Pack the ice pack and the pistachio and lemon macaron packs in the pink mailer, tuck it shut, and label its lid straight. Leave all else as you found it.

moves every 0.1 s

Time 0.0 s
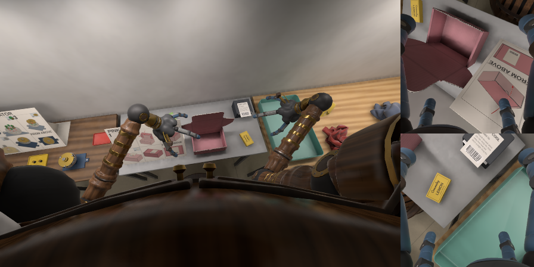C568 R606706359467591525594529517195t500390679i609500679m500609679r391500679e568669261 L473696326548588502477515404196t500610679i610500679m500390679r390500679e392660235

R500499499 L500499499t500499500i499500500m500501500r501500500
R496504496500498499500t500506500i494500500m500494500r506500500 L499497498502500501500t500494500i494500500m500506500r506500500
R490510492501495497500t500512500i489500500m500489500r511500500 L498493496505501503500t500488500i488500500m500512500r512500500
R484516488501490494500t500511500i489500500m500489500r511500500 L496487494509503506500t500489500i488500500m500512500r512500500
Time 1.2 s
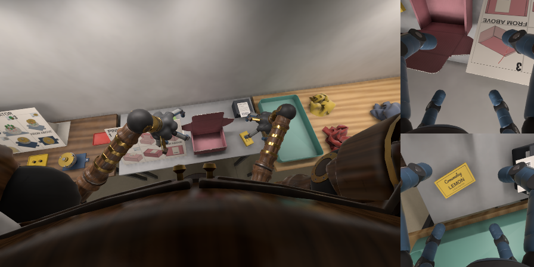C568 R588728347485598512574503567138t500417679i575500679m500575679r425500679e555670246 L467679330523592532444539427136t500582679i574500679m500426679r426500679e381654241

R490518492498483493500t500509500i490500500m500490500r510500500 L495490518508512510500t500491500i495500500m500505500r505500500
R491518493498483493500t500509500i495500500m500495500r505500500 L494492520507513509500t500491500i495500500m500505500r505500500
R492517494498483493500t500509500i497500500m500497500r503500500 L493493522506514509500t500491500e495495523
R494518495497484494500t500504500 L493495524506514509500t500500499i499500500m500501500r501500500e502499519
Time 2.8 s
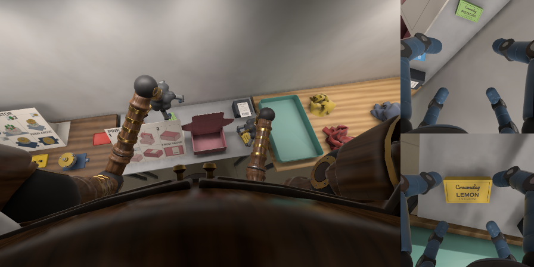C568 R583744343500600500535500594114t500433679i566500679m500566679r434500679e554670243 L457679366507593536401510492113t500566679i566500679m500434679r434500679e407664261

L499505500500501502500e528509493
L498507498500501502500e545512485
L499507497499501502500e562512482
L500504499500501502500e569508487
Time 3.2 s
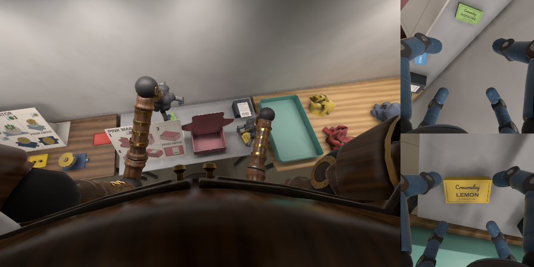C568 R583744343500600500535500594114t500433679i566500679m500566679r434500679e554670243 L456682366506594535401509495113t500566679i566500679m500434679r434500679e427669255

L501500502500501502500e572503494
L500496506500501502500e572497503
L501496505500502502500e551495506
L499499503500501502500
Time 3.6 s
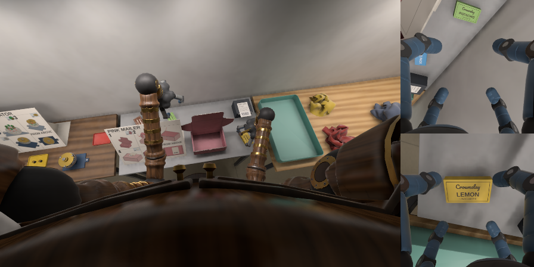C568 R583744343500600500535500594114t500433679i566500679m500566679r434500679e553670243 L456681369506594534400507498113t500566679i566500679m500434679r434500679e453669255

L499501502500501502500
L498501502500501502500
L498501502500502502500
L498506506499505503500e521495508
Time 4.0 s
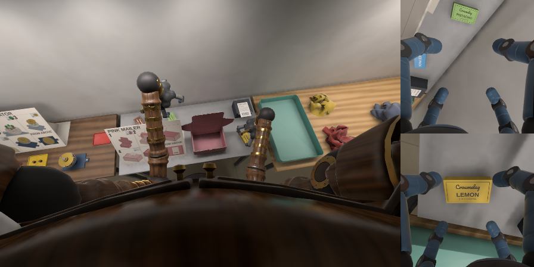C568 R583744343500600500535500594114t500433679i566500679m500566679r434500679e554670243 L455682371504594533400504501113t500566679i566500679m500434679r434500679e457668256

L497514513497510506500e530492515
L497521518495513509500
R500500500 L496525518495513510500
L497524514496512509500
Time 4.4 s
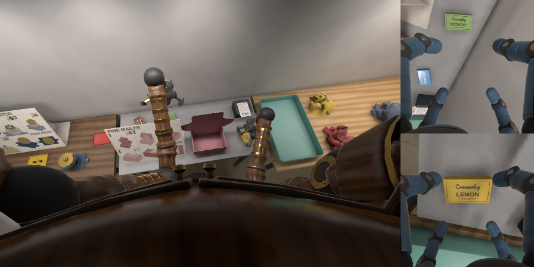C568 R583744343500600500535500594114t500433679i566500679m500566679r434500679e553670242 L454692378498597526402492520113t500566679i566500679m500434679r434500679e466665263

L497519509497509506500
L498511504499505504500
L499504500500502502500
hold
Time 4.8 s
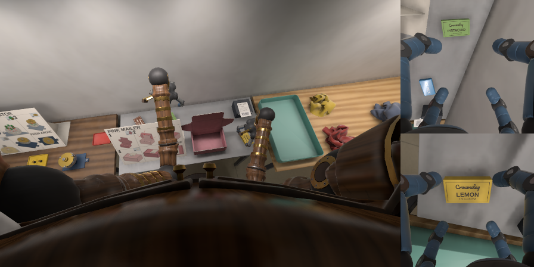C568 R583744343500600500535500594114t500433679i566500679m500566679r434500679e553670242 L453697380494597523405488528113t500566679i566500679m500434679r434500679e467664266

hold
L499500499
hold
hold
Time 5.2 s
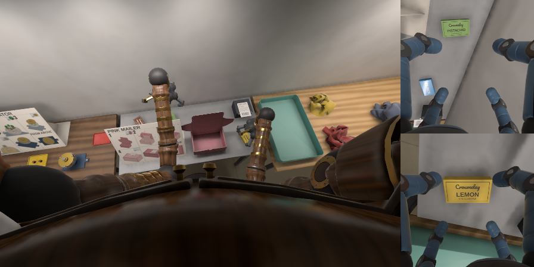C568 R583744343500600500535500594114t500433679i566500679m500566679r434500679e553670243 L453697380494597524405488527113t500566679i566500679m500434679r434500679e467664266

R499498498 L498499498
hold
R499499499
hold
hold
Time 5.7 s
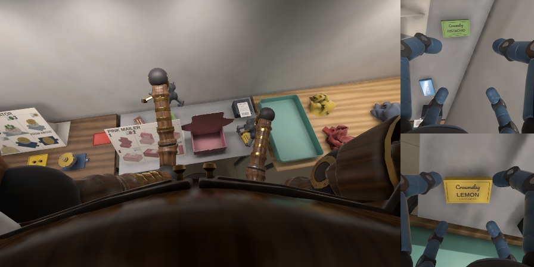C568 R583744343500600500535500594114t500433679i566500679m500566679r434500679e553670242 L453697380494597524405488527113t500566679i566500679m500434679r434500679e467664266

R499504499 L498507501t500497500i497500500m500503500r503500500
R499510500 L496517503500500499500t500498500e500500500
R500517500 L493528504t500494499i490500499m500510499r510500499e497501499
R500521500500500499500 L493537504499500499500t500499500i499500500m500501500r501500500e495501500
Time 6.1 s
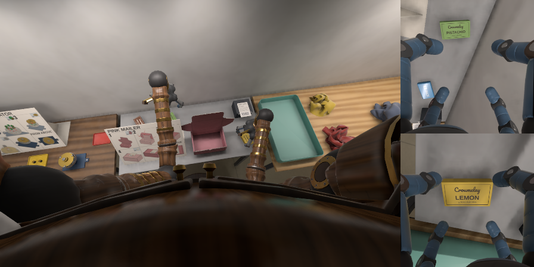C568 R583748343500600500535500594114t500433679i566500679m500566679r434500679e554670243 L452704381495597523405489527107t500564678i563500678m500437678r437500678e466665265

R499521500 L493542502496499498500t500494499i493500499m500507499r507500499e499499506
R499518499 L494543501494499496500t500501501i503500501m500497501r497500501e505496513
R500513498 L496542501492500496500e508493518
R500508499 L497542501492500498500e509492522
